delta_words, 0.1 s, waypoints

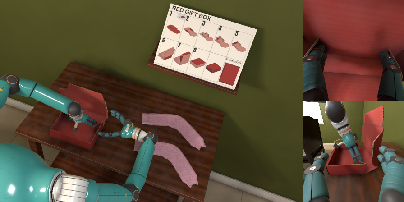R -52 1320 998, -92 9 38, 37 -6 93, 123, tips 0 -71 146, 12 69 147, -12 69 147. L -188 1436 1079, 11 92 38, -97 3 22, 126, tips 0 75 145, 12 -75 146, -12 -74 147. Base. Camera 1455, 10 74 66, 99 -13 0

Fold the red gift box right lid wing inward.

R right 2 up 4 away 3 tipaway 0 close 14t500508500i500492500m500493500 L down 10 near 2 tipnear 1 close 8t500492503i500511504m500501500 B500500500
